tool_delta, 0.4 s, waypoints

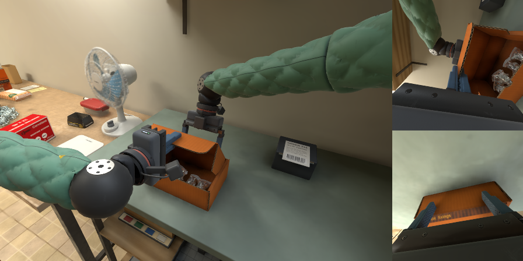R 19 387 514, -16 94 -30, 89 0 -46, 110. L -44 263 392, 45 13 88, -6 99 -11, 2. Base. Camera 452, 1 52 85, 100 -3 0

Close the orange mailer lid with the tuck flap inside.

R500500501500500500500 L500511502535500500498 B500500500
